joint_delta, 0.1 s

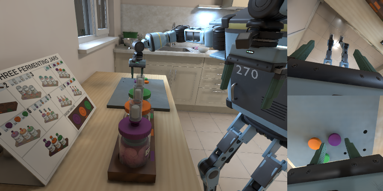R joints 96 94 -89 89 91 -73 -71, 355 -640 58, 1 0 -100, 92 -40 1, 52. L joints 132 35 -90 129 -71 89 -86, 336 107 244, 0 0 -100, 0 -100 0, 110. Torso joints 439. Base. Camera 725 355 396, -36 -84 -41, -93 37 5

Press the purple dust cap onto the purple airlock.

R482489487490501531501500 B500500500
